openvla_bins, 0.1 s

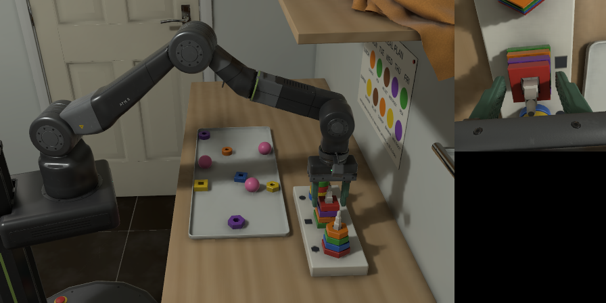R 254 123 1224, 3 86 50, -100 3 0, 60. Base. Camera 1619, -3 -87 -50

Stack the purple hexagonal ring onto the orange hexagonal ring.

128 120 123 128 128 128 139 128 128 128
